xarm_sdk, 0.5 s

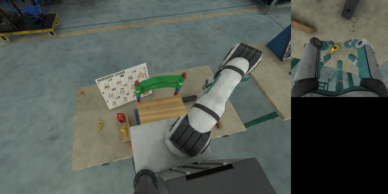R 443 -477 119, 0 0 -100, 86 -51 0, 55, tips 0 -36 146, 34 -11 146, 21 28 147, -21 29 147, -33 -11 146. Base. Head -12 62. Camera 5 170 1033, 46 -10 -88, -21 -98 0
arm.set_servo_cartesian([443.3, -476.8, 119.4, -179.8, -0.2, 59.2])
arm.set_gripper_position(297)
arm.move_thumb(0.0, -35.8, 146.3)
arm.move_index(33.5, -10.7, 146.2)
arm.move_middle(20.8, 28.4, 146.7)
arm.move_ring(-20.7, 29.1, 146.6)
arm.move_little(-33.3, -10.7, 146.4)
base.move(0.0, 0.0, 0.0)
head.move(-12.1, 62.0)

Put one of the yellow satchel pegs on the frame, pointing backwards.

arm.set_servo_cartesian([440.5, -523.9, 60.3, -179.9, -0.2, 57.9])
arm.move_thumb(0.0, -35.9, 146.3)
arm.move_index(33.1, -10.6, 146.5)
arm.move_middle(20.6, 28.0, 146.8)
arm.move_ring(-20.6, 29.3, 146.6)
arm.move_little(-32.9, -10.9, 146.6)
base.move(0.0, 0.1, 0.0)
head.move(-11.9, 62.0)
